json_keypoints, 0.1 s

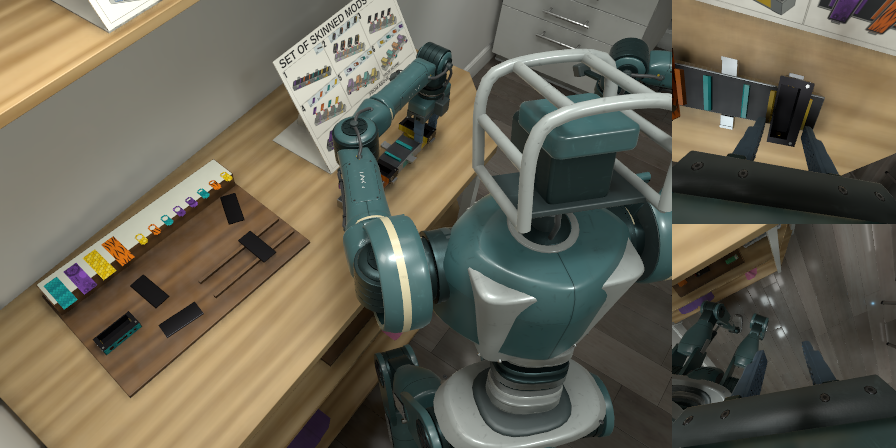R 302 -262 1004, 0 0 -100, 49 -87 1, 50. L 567 -13 852, 0 0 -100, 65 -76 0, 51. Base. Camera -421 374 1876, 59 -9 -80, -20 -98 -3
{"right": {"points": [302.0, -261.2, 1124.2, 285.4, -231.3, 1004.0, 319.4, -292.0, 1004.3]}, "left": {"points": [567.0, -12.4, 972.0, 589.3, -39.7, 852.0, 543.8, 14.2, 852.0]}, "base": [0.0, 0.0, 0.000]}

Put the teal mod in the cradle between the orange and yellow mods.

{"left": {"points": [566.9, -12.4, 990.0, 589.2, -39.8, 870.0, 543.8, 14.2, 870.0]}}
